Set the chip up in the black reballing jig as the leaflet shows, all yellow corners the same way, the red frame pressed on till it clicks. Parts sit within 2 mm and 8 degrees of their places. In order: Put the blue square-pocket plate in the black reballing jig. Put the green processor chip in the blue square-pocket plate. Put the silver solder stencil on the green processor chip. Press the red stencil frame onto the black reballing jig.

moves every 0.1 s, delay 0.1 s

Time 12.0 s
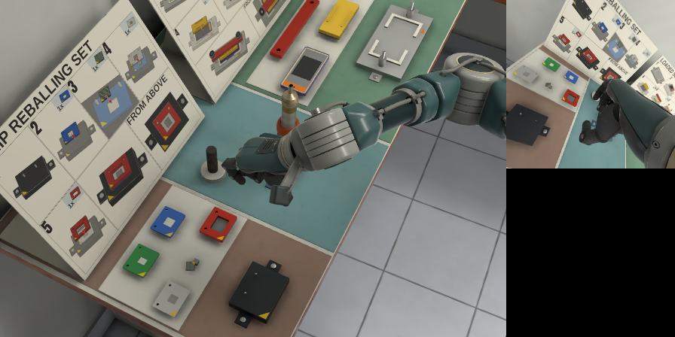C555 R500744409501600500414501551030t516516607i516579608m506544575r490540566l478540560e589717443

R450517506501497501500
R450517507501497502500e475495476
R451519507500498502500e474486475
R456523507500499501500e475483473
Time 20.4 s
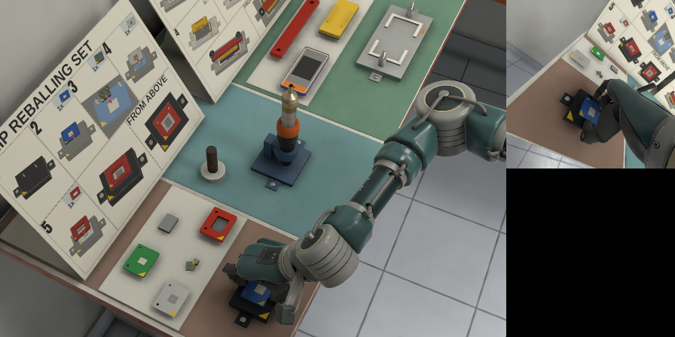C555 R502777381500600500411500546029t515517608i516577608m506545563r490543556l478542551e580723432

hold
Rt501498501
R500498499
R500493499
R499485499m500500501r500499501l500500501
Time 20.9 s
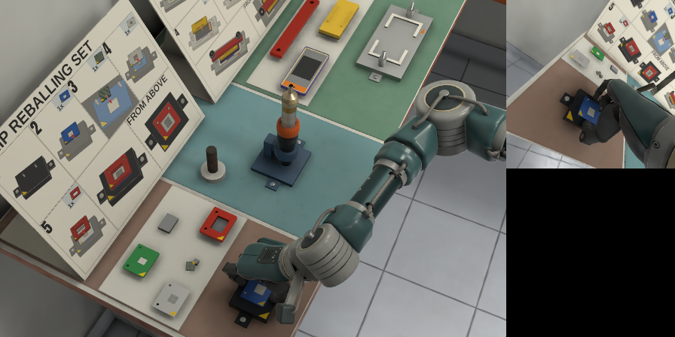C555 R502777381500600500411500546031t516515609i516578608m506545563r490543556l478542551e580723432

R497478500501499500500t500501499m500499505r500498504l500500503
R488480502503497498500m500498507r500497505l500499503
R476488506505495496500m500499507r500499506l501498505e486482490
R467495508508492494500t499500499m500500506
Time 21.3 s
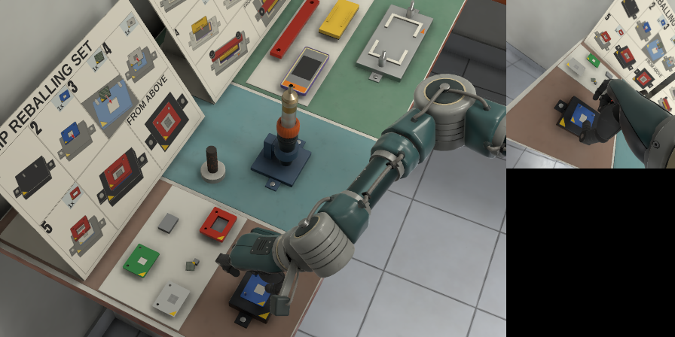C555 R499769382502600503410500544030t516516608i516578608m506543569r490540560l478541554e578719432

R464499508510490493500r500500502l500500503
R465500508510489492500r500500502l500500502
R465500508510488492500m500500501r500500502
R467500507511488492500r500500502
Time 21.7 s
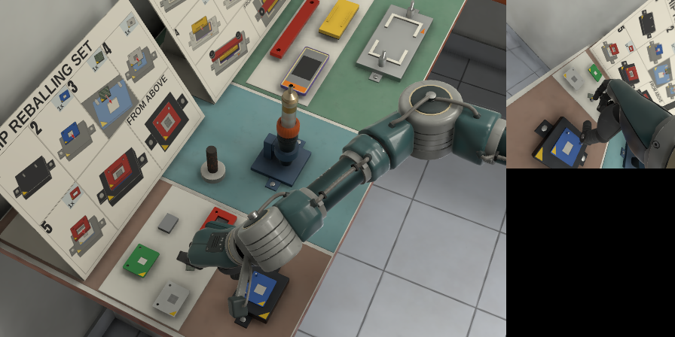C555 R484769386512598518405506530030t516516607i516578608m506543573r490540564l478540558e569713423

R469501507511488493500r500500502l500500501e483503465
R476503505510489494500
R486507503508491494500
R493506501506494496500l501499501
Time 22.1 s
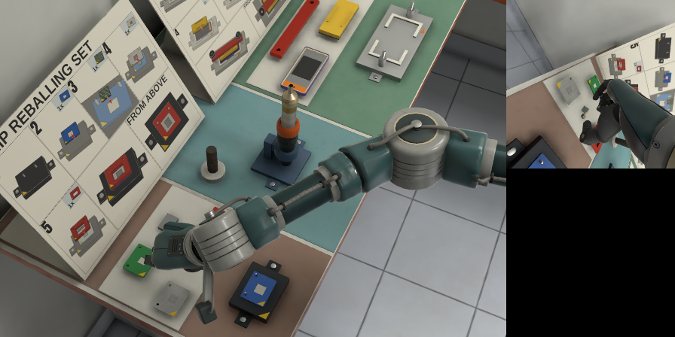C555 R472769390519592534402514516030t516516607i516578608m506543574r490540566l478540559e562712408

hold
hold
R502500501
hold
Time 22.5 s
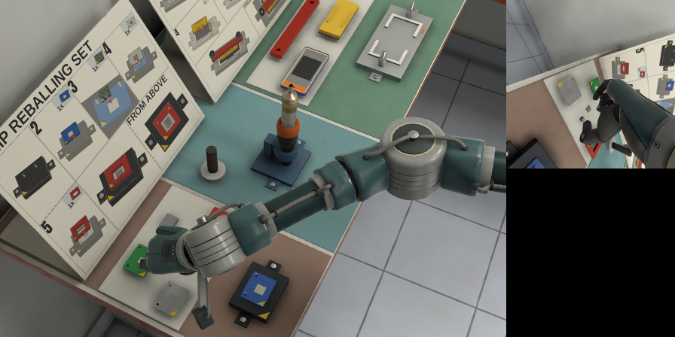C555 R470770390520590538402516512030t516516607i516578608m506543574r490540566l479539560e560712404

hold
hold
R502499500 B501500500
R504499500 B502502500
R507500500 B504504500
